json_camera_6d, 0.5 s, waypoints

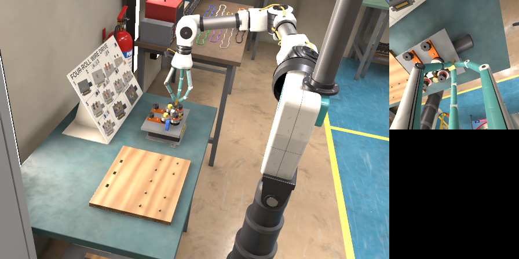R -71 -128 1569, -14 85 51, 91 -9 40, 8, tips 0 -12 198, 7 4 198, -11 6 198. Camera 918, 12 -81 -57
{"arm": {"position": [-0.071, -0.128, 1.569], "rotation": [-0.389, -0.520, 0.761, 0.911, -0.094, 0.402], "gripper": 0.008, "thumb": [0.000, -0.012, 0.198], "index": [0.007, 0.004, 0.198], "middle": [-0.011, 0.006, 0.198]}}

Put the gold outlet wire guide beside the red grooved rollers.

{"arm": {"position": [-0.072, -0.120, 1.575], "rotation": [-0.389, -0.519, 0.761, 0.911, -0.094, 0.401], "gripper": 0.000, "thumb": [-0.001, 0.000, 0.195], "index": [0.003, 0.000, 0.196], "middle": [0.001, -0.007, 0.192]}}
